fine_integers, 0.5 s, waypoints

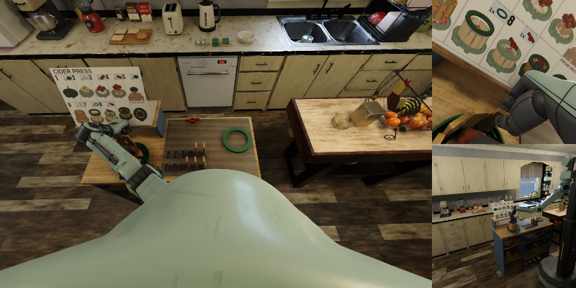R 573 528 979, 3 0 -100, 100 -9 3, 0, tips 20 43 148, 22 67 150, 8 54 75, -14 52 67. Base. Camera 97 2 1743, 50 1 -87, 3 -100 0
57267,52764,97903,23027,21029,291,0,1955,4281,14819,2184,6677,14977,792,5399,7548,-1370,5195,6721,0,0,0

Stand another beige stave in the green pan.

57262,52788,96247,23050,21037,298,0,2057,5168,14582,2286,5860,14710,789,5395,7531,-1369,5203,6724,3,-2,1
